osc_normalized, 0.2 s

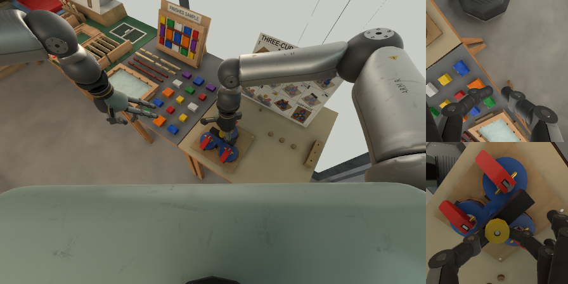R 447 -54 112, 1 -1 -100, 97 22 1, 25, tips 0 -21 144, 23 77 145, 0 21 145, -23 78 145. L 446 311 223, 0 0 -100, -30 95 0, 10, tips 0 15 145, 23 -102 129, 0 -13 146, -23 -102 129. Base. Camera 116 -1 728, 42 0 -91, -1 -100 0

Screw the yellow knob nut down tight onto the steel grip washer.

[0.000, 0.000, 0.000, 0.000, 0.000, 0.000, 0.85, 0.000, 0.000, 0.000, 0.000, 0.000, 0.000, 0.000, 0.000, 0.000, 0.000, 0.000, 0.000, 0.000, 0.000, 0.000, 0.000, 0.000, 0.000, 0.83, 0.000, 0.000, 0.000, 0.000, 0.000, 0.000, 0.000, 0.000, 0.000, 0.000, 0.000, 0.000, 0.000, 0.000, 0.000]
